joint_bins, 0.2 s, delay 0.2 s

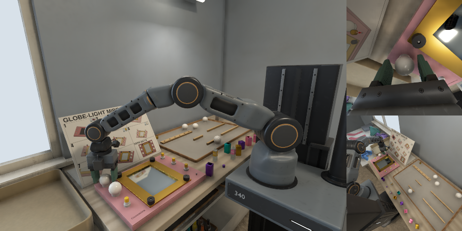R joints 48 59 60 1 61 86, 459 -444 57, 1 1 -100, -71 70 0, 58. Torso joints 499. Base. Camera 686 182 450, -66 -70 -25, -72 69 -3

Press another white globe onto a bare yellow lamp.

129 116 132 128 136 127 169 128 128 128 128
